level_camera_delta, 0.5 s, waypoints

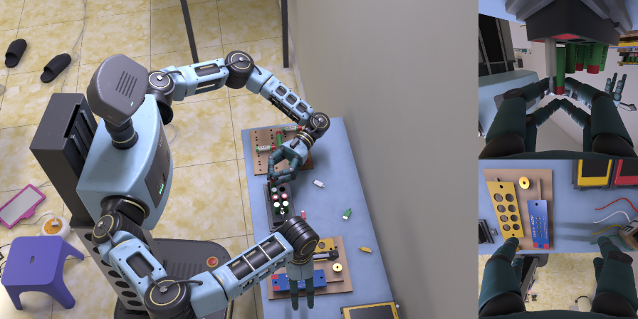R 35 1257 566, 0 100 0, 8 0 -100, 112, tips 19 -66 131, 19 66 131, -19 66 131, -19 -66 131. L -17 1306 917, -64 8 -76, 76 0 -64, 13, tips 19 15 131, 19 -14 130, -19 -2 129, -19 9 129. Base. Camera 1411, -7 80 60, 100 9 0

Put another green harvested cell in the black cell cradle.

R500500500t500500500i500500500m500500500r500500500 L501515501502500497487t499493497i500511495m500506497r500493497 B500500500
